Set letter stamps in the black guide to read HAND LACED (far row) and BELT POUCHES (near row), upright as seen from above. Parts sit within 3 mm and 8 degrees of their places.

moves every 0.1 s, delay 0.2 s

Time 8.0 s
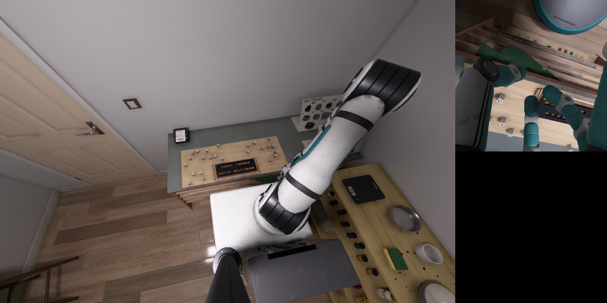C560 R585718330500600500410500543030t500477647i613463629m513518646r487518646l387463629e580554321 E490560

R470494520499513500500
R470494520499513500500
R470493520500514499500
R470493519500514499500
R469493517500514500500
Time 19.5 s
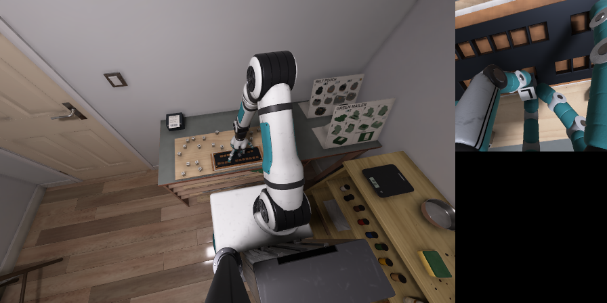C560 R517713376500600500445500584013t500486646i591471645m508511646r490514647l408470644e525556336 E490560

Ri498501501r506489494
hold
hold
R500500498500501500500
R500500497500502500500
R500501497
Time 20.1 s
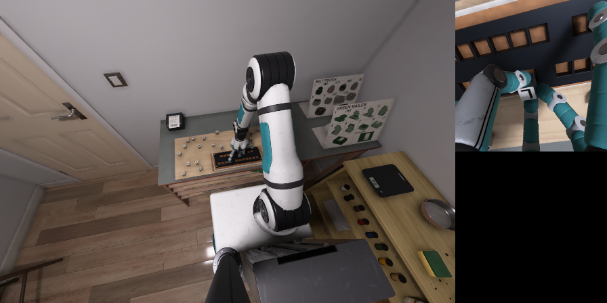C560 R517714376501600500445500584013t500486646i589471645m508511646r490513647l408470644e525557337 E490560

hold
R501501499
R501501500
R501502500
R501503499
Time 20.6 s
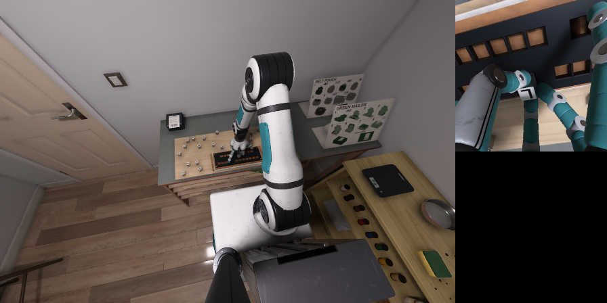C560 R517715375501600500447500585013t500486646i589471645m508511646r490513647l408470644e525558337 E490560

hold
hold
hold
R501501499m497497498r506488493
R501503499t500507496m498498498r505491495
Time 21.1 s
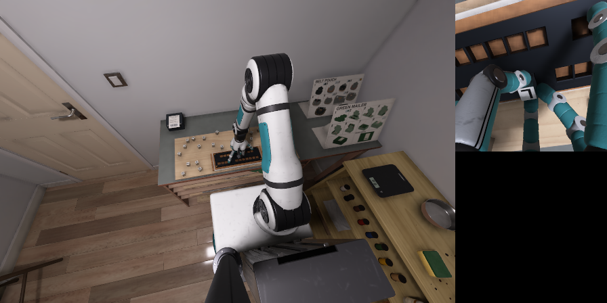C560 R517716375501600500447500585013t500486646i589471645m508511646r490513647l408470644e525559338 E490560

R501503499t500502499m499499500r502497499
Rt500499500m501500500r500501500
hold
R501498499m501501499r499500499
R501495499t500499500m501501500r499500500
